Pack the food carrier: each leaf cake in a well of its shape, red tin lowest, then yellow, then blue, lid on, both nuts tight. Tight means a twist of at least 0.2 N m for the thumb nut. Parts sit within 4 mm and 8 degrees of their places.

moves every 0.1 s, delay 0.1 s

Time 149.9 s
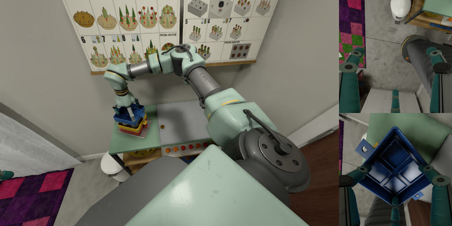C549 R447620356498600503600502501114t500434646i557533649m445531650e517545354 L393574250500600500564500577142t500582647i571459647m429459647e370532186 E461548

R502504499
R502504499500500500500
R502504500
R501505500t500472492
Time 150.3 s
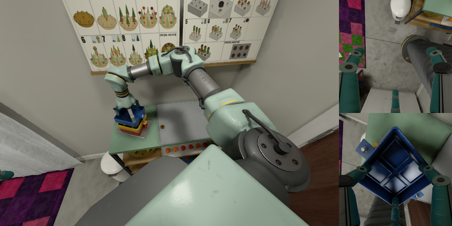C549 R447622356498600503600502501114t500434646i557533649m445532650e517546354 L393574250500600500564500577142t500582647i571459647m429459647e370532186 E461548

R501505500t500473492
R501504499
R501502499
hold
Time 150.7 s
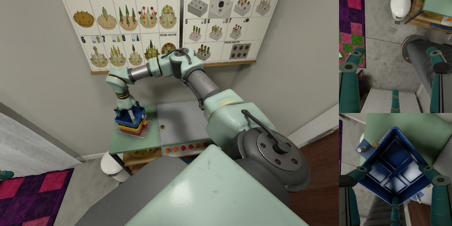C549 R447624356498600503600502501114t500434647i557533649m445532650e517547354 L393574250500600500564500577142t500582647i571459647m429459647e370532186 E461548

Rt500474492
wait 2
R502501499
R502505499t500474493
R502507499
R501506500t500475493i546518474
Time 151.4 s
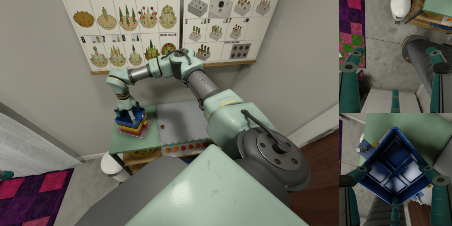C549 R447625356498600503600502501114t500434647i557533649m445532650e517548354 L393574250500600500564500577142t500582647i571459647m429459647e370532186 E461548

R501503500
Rm453522473
Rt500474492
Rt500490497i525509489m474512488
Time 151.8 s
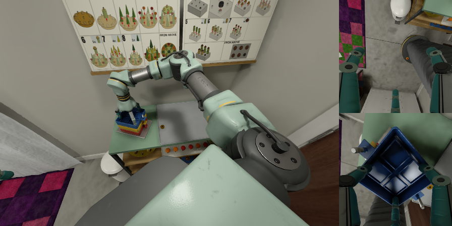C549 R447627357498600503600502501114t500434647i557533649m445532650e516550354 L393574250500600500564500577142t500582647i571459647m429459647e370532186 E461548

Rt500500499i502500496m496501496
Rt500502499i498498497m500499496
Rt500503500i495496499m499500498
Rt500504500m502498499
Rt500504500i496498500
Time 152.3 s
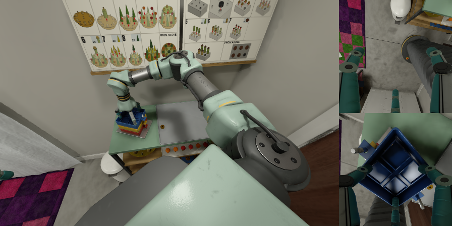C549 R447627357498600503600502501109t500436646i555531646m447531647e516550354 L393574250500600500564500577142t500582647i571459647m429459647e370532186 E461548

Rt500504500
Ri494497500m507496500
Rt500514500i480489499m521488499
Rt500501500i497498500m503498500
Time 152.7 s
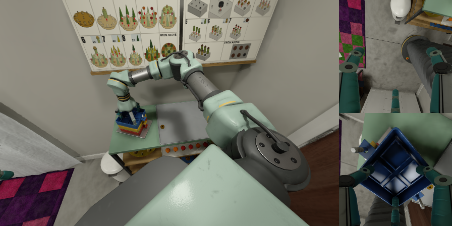C549 R447627356498600503600502501100t500441646i550529646m450529646e516550354 L393574250500600500564500577142t500582647i571459647m429459647e370532186 E461548

R501497500i505503500m494503500
R501490499
R501482499
R501476499
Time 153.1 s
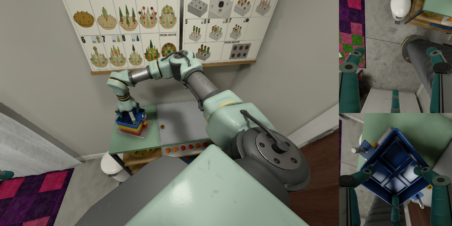C549 R447627357498600503600502501096t500443646i548528647m452527647e516549354 L393574250500600500564500577142t500582647i571459647m429459647e370532186 E461548

R502475499m499501500
R502482500
hold
hold
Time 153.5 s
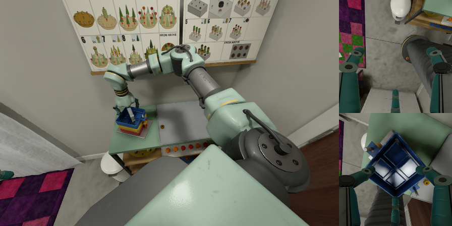C549 R447619356497600503600503501100t500442646i550529647m450529646e517544354 L393574250500600500564500577142t500582647i571459647m429459647e370532186 E461548

hold
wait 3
R502499499
R503499499
hold
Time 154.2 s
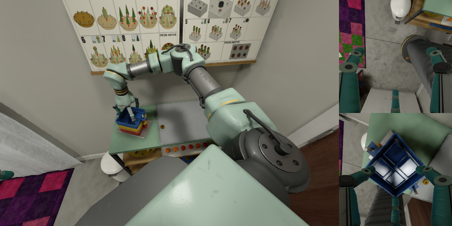C549 R447619356498600503600502501100t500442646i550529647m449529646e517544354 L393574250500600500564500577142t500582647i571459647m429459647e370532186 E461548

hold
hold
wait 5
R511496500500499500500t500504500i497498500m503498500
R522492501500498500500t500512500i490494500m511494500
